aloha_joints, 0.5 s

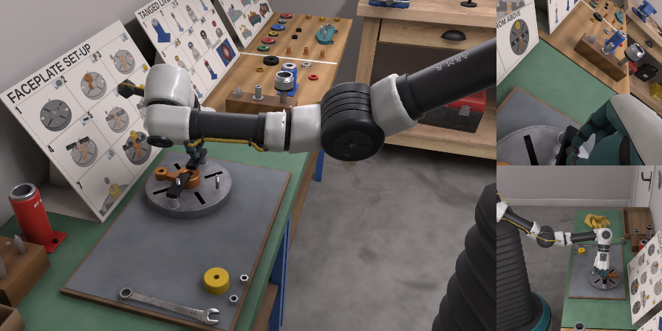R joints 44 23 46 -20 -102 103, 475 -547 89, 0 0 -100, -54 -84 0, 1, tips 14 35 124, 16 58 125, 7 45 63, -10 42 56, -22 42 51. Torso joints 428. Base. Camera 520 268 633, -15 -80 -58, -98 19 0
[0.762, 0.398, 0.802, -0.347, -1.774, 1.795, 0.01, 0.014, 0.035, 0.124, 0.016, 0.058, 0.125, 0.007, 0.045, 0.063, -0.010, 0.042, 0.056, -0.022, 0.042, 0.051, 0.428, 0.000, 0.000, 0.000]

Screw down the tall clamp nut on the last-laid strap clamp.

[0.844, 0.389, 0.665, -0.350, -1.791, 1.916, 0.00, 0.017, 0.046, 0.120, 0.018, 0.047, 0.122, 0.007, 0.045, 0.063, -0.011, 0.042, 0.056, -0.022, 0.042, 0.051, 0.428, 0.000, 0.000, 0.000]
